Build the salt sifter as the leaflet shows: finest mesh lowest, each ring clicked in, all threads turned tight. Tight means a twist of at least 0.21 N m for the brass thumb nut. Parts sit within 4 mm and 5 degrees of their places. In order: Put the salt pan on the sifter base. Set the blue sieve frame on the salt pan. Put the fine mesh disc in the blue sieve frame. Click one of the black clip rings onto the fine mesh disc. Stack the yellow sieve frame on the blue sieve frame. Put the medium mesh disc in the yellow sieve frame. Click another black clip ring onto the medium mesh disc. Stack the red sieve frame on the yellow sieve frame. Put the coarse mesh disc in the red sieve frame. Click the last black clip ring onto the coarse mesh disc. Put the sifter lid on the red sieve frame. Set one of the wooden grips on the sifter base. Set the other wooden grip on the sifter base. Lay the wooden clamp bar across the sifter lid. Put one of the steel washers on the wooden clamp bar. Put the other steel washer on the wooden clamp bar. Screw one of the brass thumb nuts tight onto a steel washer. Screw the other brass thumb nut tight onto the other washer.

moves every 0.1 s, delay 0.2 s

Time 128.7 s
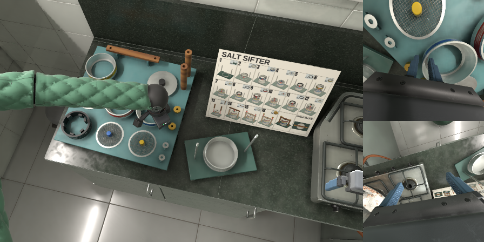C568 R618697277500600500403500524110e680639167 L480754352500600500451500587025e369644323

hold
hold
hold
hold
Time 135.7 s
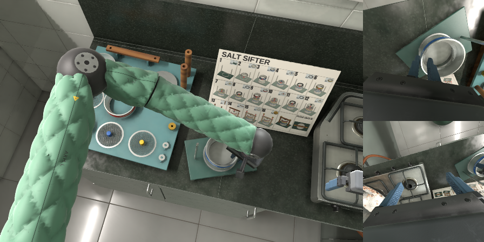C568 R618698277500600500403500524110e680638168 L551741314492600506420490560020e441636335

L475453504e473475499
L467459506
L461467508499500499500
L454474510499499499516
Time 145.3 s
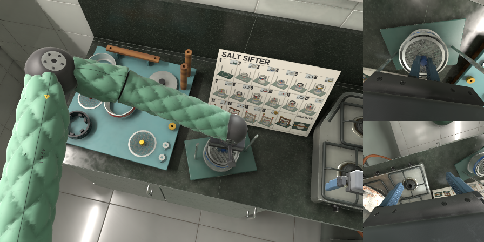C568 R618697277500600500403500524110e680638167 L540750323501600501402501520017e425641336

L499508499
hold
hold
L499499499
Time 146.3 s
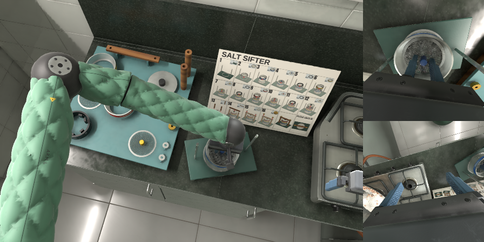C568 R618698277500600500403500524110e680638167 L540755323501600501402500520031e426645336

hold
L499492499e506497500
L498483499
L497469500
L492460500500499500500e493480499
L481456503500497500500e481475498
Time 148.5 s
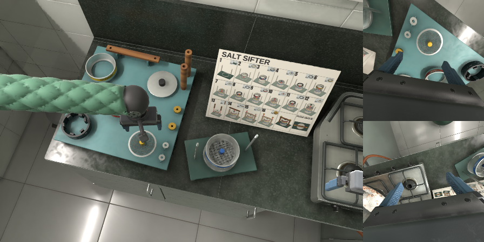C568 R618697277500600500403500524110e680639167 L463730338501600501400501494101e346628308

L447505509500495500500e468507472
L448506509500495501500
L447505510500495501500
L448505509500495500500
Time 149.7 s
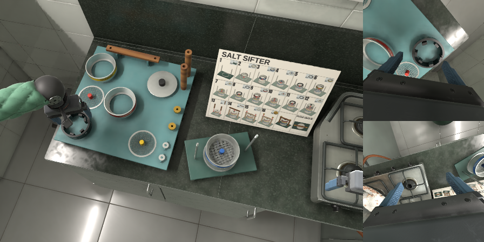C568 R617697277500600500403500524110e680638167 L401738350501600500403501476101e311640271

hold
L500498498
hold
hold
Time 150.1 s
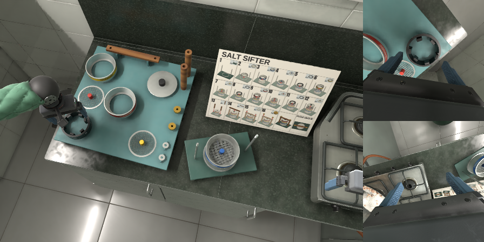C568 R617697277500600500403500524110e680638167 L399740351500600500403500475101e311640270

hold
hold
L501498500
hold
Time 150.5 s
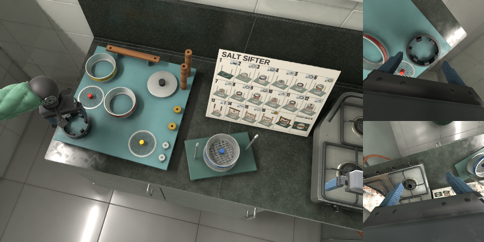C568 R617697277500600500403500524110e680638167 L399740350500600500403500475101e311640270

hold
L500499498
hold
hold
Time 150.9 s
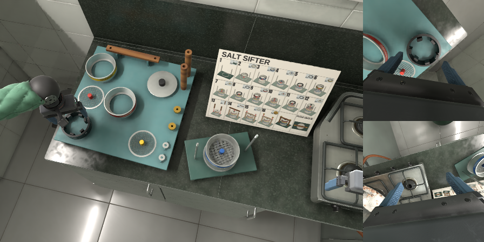C568 R617697277500600500403500524110e680638167 L399740351500600500403500475101e311640271

hold
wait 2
L500504499
L500510499
L500516499
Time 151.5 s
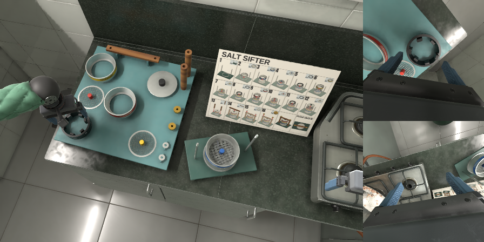C568 R617697277500600500403500524110e680638167 L399740351500600500403500475101e311640271

L500519499
L500516499
L500509499
L500503499500499500500
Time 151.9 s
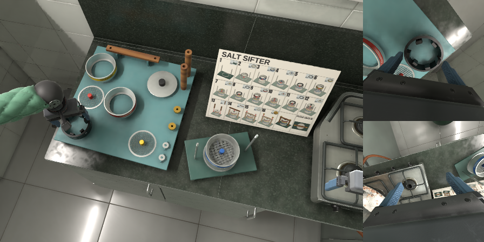C568 R617697277500600500403500524110e680638167 L399748351500600500403500475101e313642273

hold
hold
L500498499501500500460
L500499499501500500460
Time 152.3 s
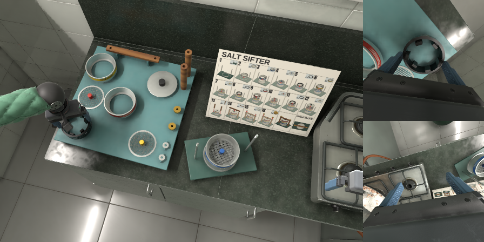C568 R617697277500600500403500524110e680638167 L399749351500600500403500475101e313642273

L499499499500500500460
L499499499500500500490
L500499499500500500490
L500499499500500500490
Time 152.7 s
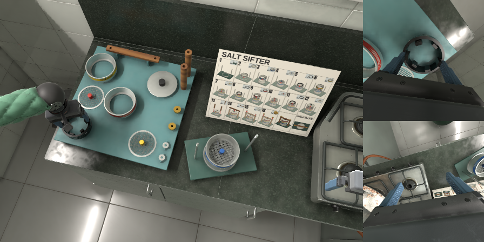C568 R617697277500600500403500524110e680638167 L399749351500600500403500475089e313642273

hold
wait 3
L500492499
L500483499
L503469498e500492499
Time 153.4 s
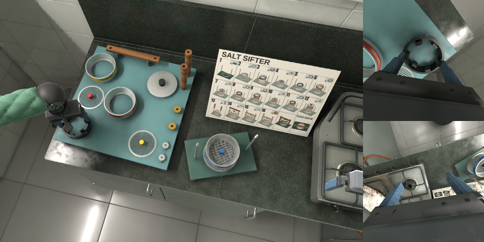C568 R617697277500600500403500524110e680638167 L399748351500600500403500475089e313642273

L508460496e501491501
L522459495500501500500e506489509
L535465492e512490519
L546471491e520490529
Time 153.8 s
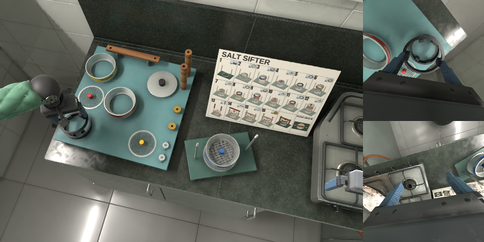C568 R617697277500600500403500524110e680637167 L404734350500600500403500475089e312639272

L549479490500501500500e522490532
L551484489500502500500e526492535
L552486489e529490537
L551489488e533492538
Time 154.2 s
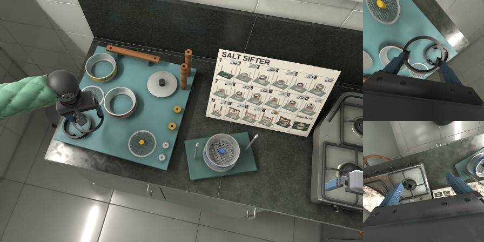C568 R618697277500600500403500524110e680637168 L425724346500600501403500477089e320634283

L552487488500501500500e533491537
L551487489e536492537
L551488489500501499500e539492536
L551488489500501499500e541491535
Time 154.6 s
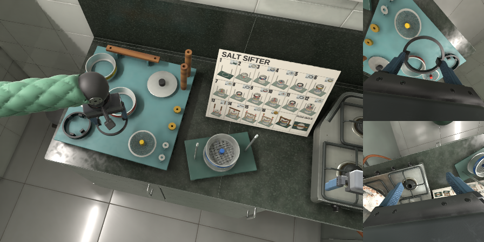C568 R618697277500600500403500524110e680638167 L447719341499600500403499478089e333631298

L552488489e544491535
L552487489500501500500
L551488488500502500500
L551488488e547493529
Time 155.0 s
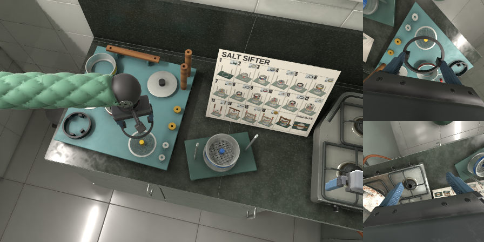C568 R618697277500600500403500524110e680638167 L470714337499600500402499479089e351626311

L550488489500501499500e547492526
L551487489e551494525
L551487489500501499500e552496523
L551488489e553496521
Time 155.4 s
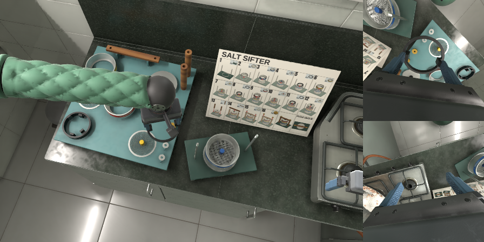C568 R618697277500600500403500524110e680638167 L492710332499600500402499481089e371622322

L552488489500501499500e555496519
L550489489500501500500e554496516
L549491489500501500500e554499514
L551498489e557503513
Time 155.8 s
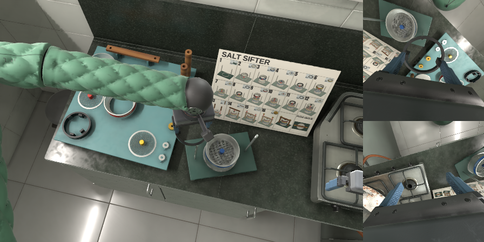C568 R618698277500600500403500524110e680638167 L515705328499600500402499482089e393619330

L548508490500501499500e555509511
L539523491
L527536494500501499500
L513546496
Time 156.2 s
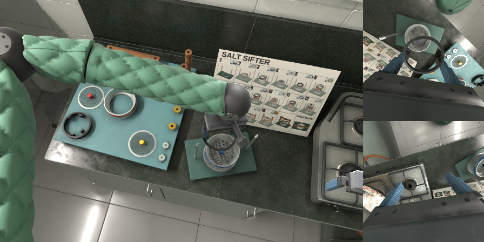C568 R618698277500600500403500524110e680638167 L536709323499600500401499483089e414622334

L503550498501501499500e519530504
L499544499501501499500
L498534499
L498524498500501500500
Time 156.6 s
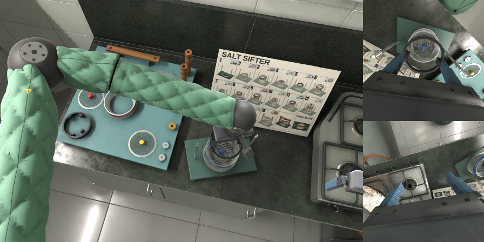C568 R618697277500600500403500524110e680638168 L540729323500600500401500485089e421633336

L499513499
L499506499
L499501499
hold
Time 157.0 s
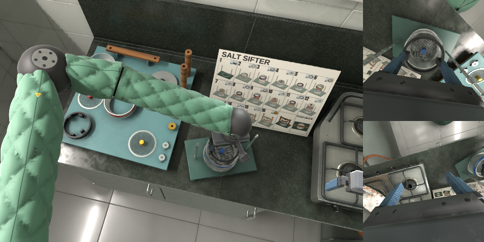C568 R618697277500600500403500524110e680638167 L540738323500600500401500486089e422638336

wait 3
L498498500
hold
L498498499
hold
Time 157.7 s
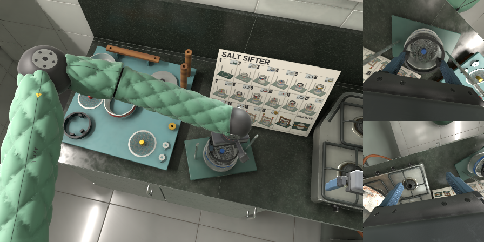C568 R618697277500600500403500524110e680638167 L540737323500600500401500486089e421638336

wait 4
L499504499
L499511499
L498518499
L498522499501500501500e511513501
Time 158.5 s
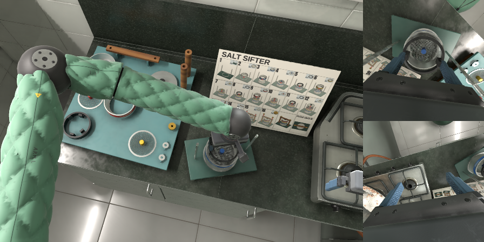C568 R618697277500600500403500524110e680638167 L540739323500600500401500486089e422640336

Re500500506 L498522499e511513500
L499517499500500500500e508514500
L499513499e505511500
L498513499
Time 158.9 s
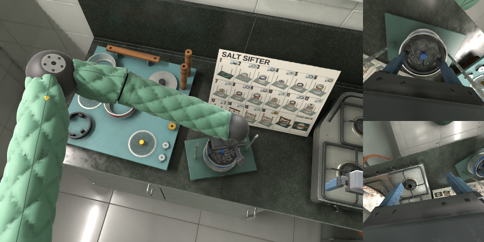C568 R618697277500600500403500524110e680638167 L540748323499600501401499486089e424644336

L499510499
L498512499
hold
L498512499
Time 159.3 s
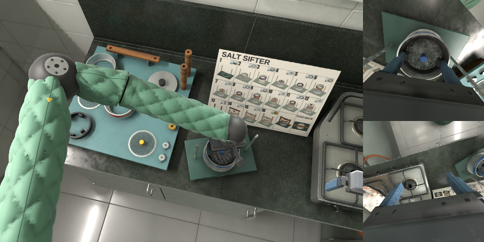C568 R617697277500600500403500524110e680638168 L540751323500600501401500486089e425646336

hold
hold
L499505499
L499500499
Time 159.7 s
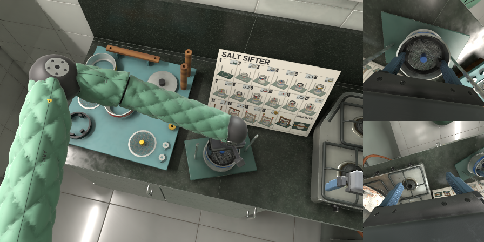C568 R618698277500600500403500524110e680638168 L540751323499600501401499486089e425646336

L499499499
hold
hold
L498498498
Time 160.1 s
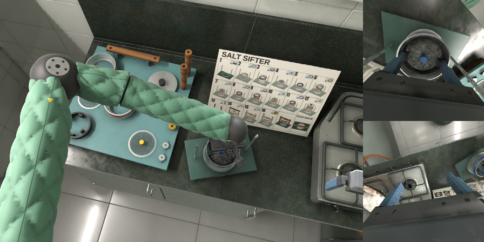C568 R618698277500600500403500524110e680638168 L540751323499600500401499486089e424646336

hold
L499498499
hold
L499498499500500500510
L499498499500500500503
hold
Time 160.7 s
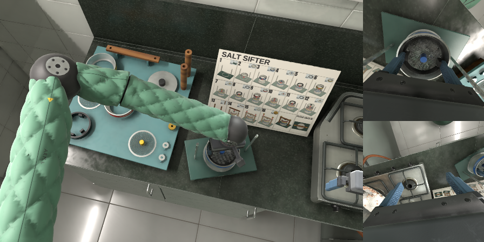C568 R618697277500600500403500524110e680638167 L540751323499600500401499486089e424646336

hold
hold
hold
hold
L498492500
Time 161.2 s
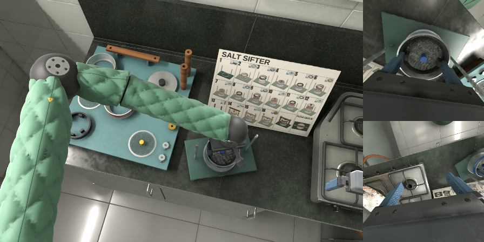C568 R618697277500600500403500524110e680638167 L540751322499600500401499486092e424646336

L498483500
L497473500
Re500501506 L493466502500502500500e494483500
L481469511500506500500e481482499
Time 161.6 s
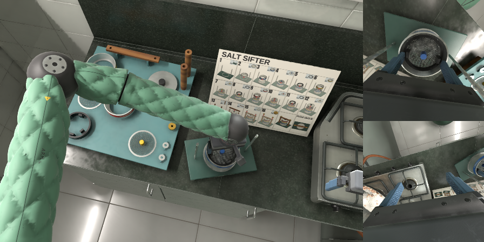C568 R618697277500600500403500524110e680638167 L539745323499600500401499486092e423643336

L468480520500510500460e471489497
Re500500505 L458490527500512500460e463495496
L455496529500513500460e461501495
Re501496505 L453497532500513500460e462499493
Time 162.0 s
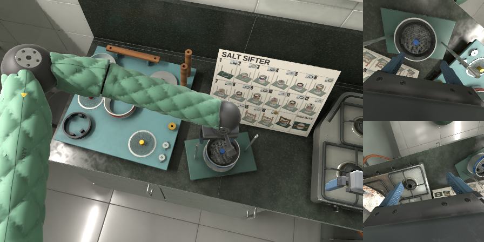C568 R618698277500600500403500524110e680639167 L528736331499600501400499499073e409636335

L453502530499513500472e464502492
L454501529500514500500e466503491
L455497530501514500500e466499490
L454500530500513500500e469502490
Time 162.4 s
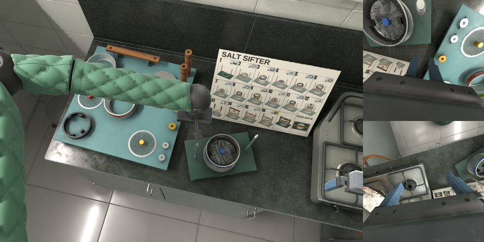C568 R618697277500600500403500524110e680639167 L508735345500600500402500520024e390634331

L453500531500513500500e469502489
L454499530500513500500e474504490
L453500530500513501500e473505489
L452499531500514500500e476502489
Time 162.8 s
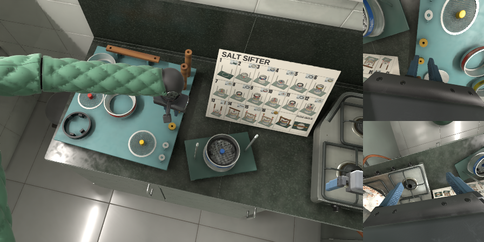C568 R618698277500600500403500524110e680639167 L488736358500600500408500539024e374634325

L454501529500514500500e480503490
L454500530500513500500e480505490
L454500530501513500500e483505491
L454501530501513500500e484505491
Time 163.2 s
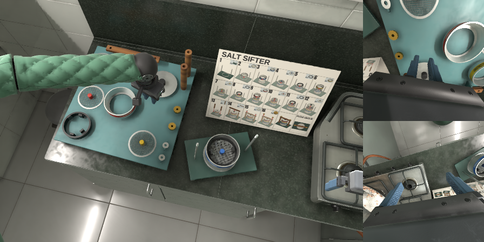C568 R618697277500600500403500524110e680638167 L468736372500600500418500557024e362635319

L453502530500513500500e488507493
L452501531500514500500e490505494
L454504529500514501500
L454504530501513500500
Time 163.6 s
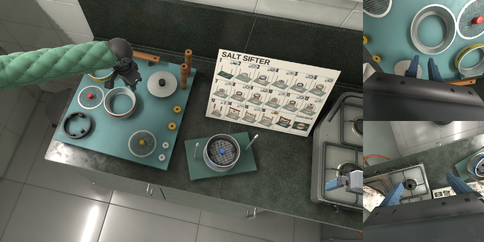C568 R618697277500600500403500524110e680639167 L448738385500600500431501572024e353636314

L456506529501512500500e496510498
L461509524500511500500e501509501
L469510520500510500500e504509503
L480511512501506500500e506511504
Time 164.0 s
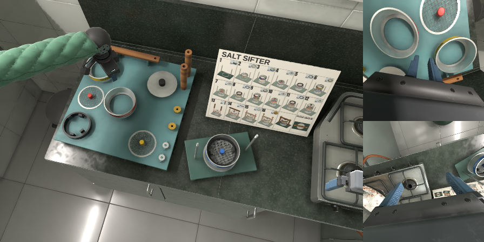C568 R618697277500600500403500524110e680637167 L430740398500600499446501584024e349639311

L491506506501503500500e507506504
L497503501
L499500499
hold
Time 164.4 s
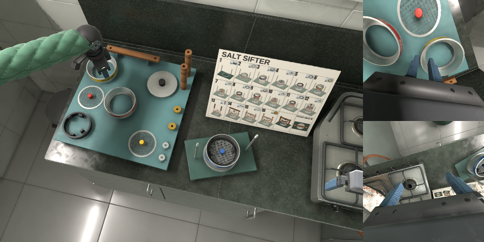C568 R618697277500600500403500524110e680638167 L425745402500600500451500587024e349641311

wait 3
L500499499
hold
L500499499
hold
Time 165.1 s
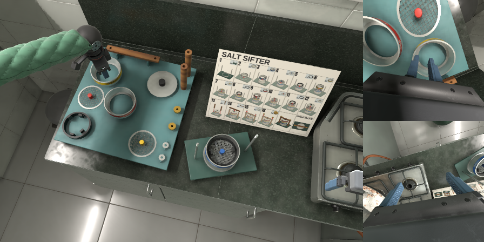C568 R618697277500600500403500524110e680638167 L425745402500600500451500587024e349641311

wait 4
L499498495500503500500
L499496491500507500500
L498496490500512500500
L498496490500516500500
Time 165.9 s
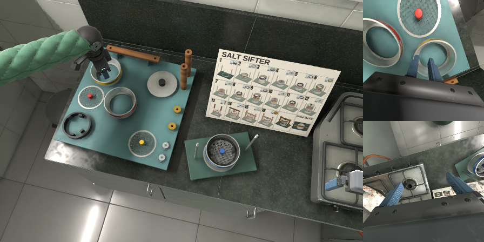C568 R618697277500600500403500524110e680638167 L425744400500600500455500589024e348641310

L498498490500517500500
L498500491500517500500
L499504493500517500500e504503504
L499508495500515500500e507503506
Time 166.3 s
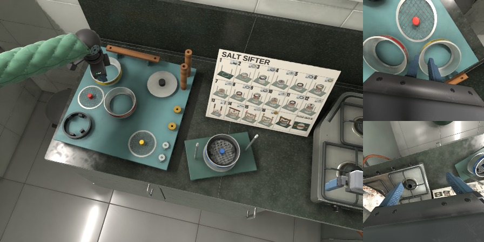C568 R618697277500600500403500524110e680638167 L424744396500600500478500598024e345641308

L499515497500509500500
L499521498
L500518498
L500512499
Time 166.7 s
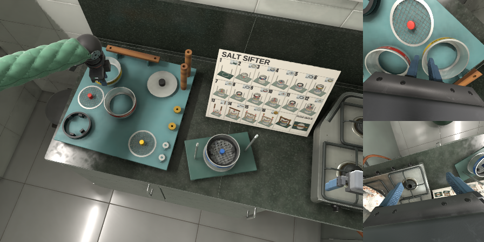C568 R618697277500600500403500524110e680638167 L424750395500600500493500600024e346643309

L499505499
L499501499
hold
L499498499501500500476
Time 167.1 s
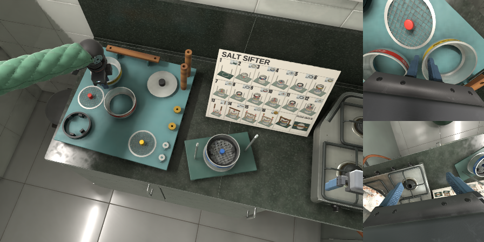C568 R618697277500600500403500524110e680638167 L424754395500600500492500600024e347645310

L499499499
hold
hold
hold
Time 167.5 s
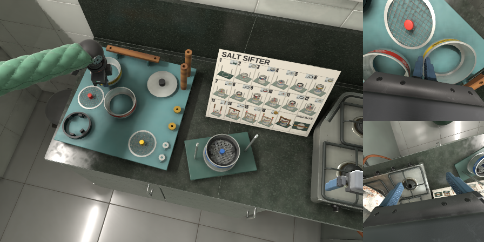C568 R618697277500600500403500524110e680638167 L424754395500600501492499600006e346645309

L499499499499500500500
hold
hold
L500492499
L500482498
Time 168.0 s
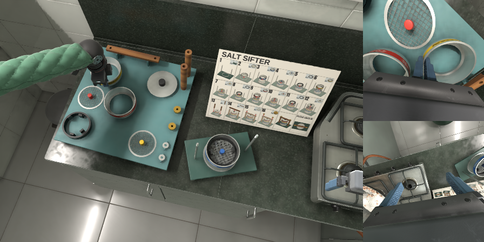C568 R618697277500600500403500524110e680638167 L424754395500600501492499600006e346645309

L505469495500499500500e502488502
Re500498508 L512459490501498500500e502483501
L524460482501497500500e504484503
L534469474501496501500e510488507
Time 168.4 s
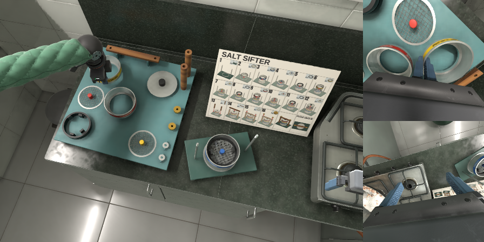C568 R617697277500600500403500524110e680638167 L427743394500600501491499600006e345639308

L541478472501496501500e515492511
L543484470500497500500e518496513
L544484469500497500500e520493514
L542486469500497500500e519495513
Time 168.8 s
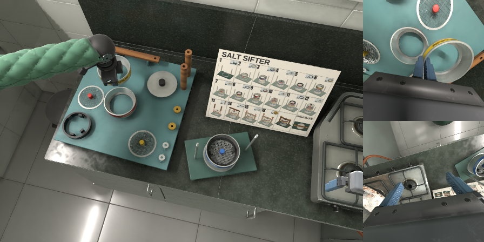C568 R618697277500600500403500524110e680638167 L444732382499600502485498599006e348634310

L543484468501497500500e521494514
L544484468501496500500e525494516
L544484468501496500500e528493517
L543485468500497500500e529495517
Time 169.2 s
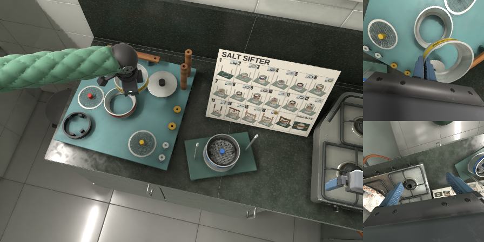C568 R618697277500600500403500524110e680638167 L463726368498600503480497598006e355631315

L543485469500497500500e531494517
L542485469500497500500e533495517
L543485468501496500500e536493517
L543484469501496499500e537492516
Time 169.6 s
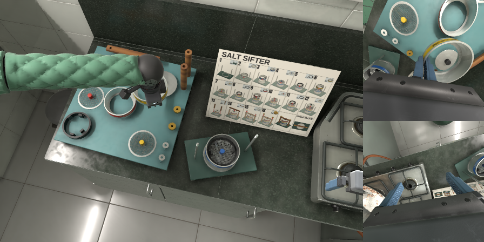C568 R618698277500600500403500524110e680638167 L482720355497600503475496597006e367627321

L543484469501497499500e540494516
L542484469501497500500e540494515
L542485468501497500500e545494515
L543485468500496500500e544493513
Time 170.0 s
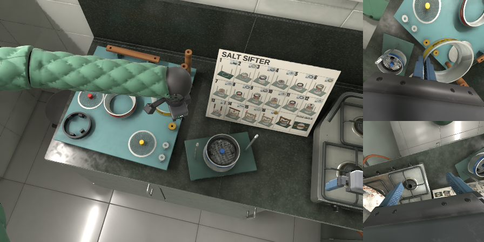C568 R618697277500600500403500524110e680638167 L501714342497600505470495595006e382622327

L542484469500496500500e546494512
L542485468501497500500e548493510
L542484469501497500500e549493509
L543487468501497500500e550497508
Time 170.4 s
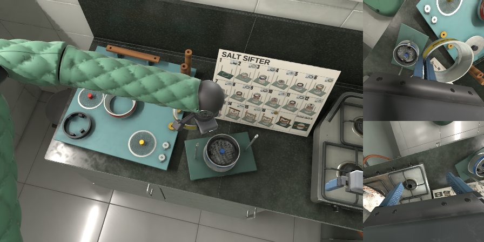C568 R618697277500600500403500524110e680638167 L520708328497600505465494593006e400618331

L543493469501497500500e554498506
L542503469501497499500e554504505
L535517474501496499500e550513504
L524532481501496500500e540521504
